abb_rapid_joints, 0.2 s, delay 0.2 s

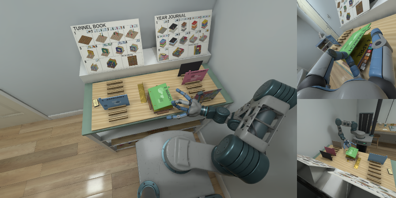R joints 110 -61 65 130 -76 13 65, 344 -65 96, 53 83 -17, 1 -21 -98, 0, tips 0 -8 156, 98 0 156, 0 7 156, -98 0 156. Torso joints 580. Base. Head -10 58. Camera 8 151 738, 52 -9 -85, -17 -99 0
MoveAbsJ [110.4,-60.9,64.7,130.3,-75.9,13.3,64.8], vmax, fine, tool0;
g_MoveTo 0.0;
Set_thumb [0.0,-7.6,155.5];
Set_index [98.4,0.0,155.5];
Set_middle [0.0,7.4,156.3];
Set_ring [-97.8,0.0,155.5];
Set_torso [580.5];
Set_base [0.0,0.0,0.0];
Set_head [-9.9,58.1];

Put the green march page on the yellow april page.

MoveAbsJ [110.4,-61.0,65.1,130.2,-75.8,13.1,64.3], vmax, fine, tool0;
Set_thumb [0.0,13.9,140.5];
Set_index [97.3,0.0,156.1];
Set_middle [0.0,-27.9,126.9];
Set_ring [-97.2,0.0,156.1];
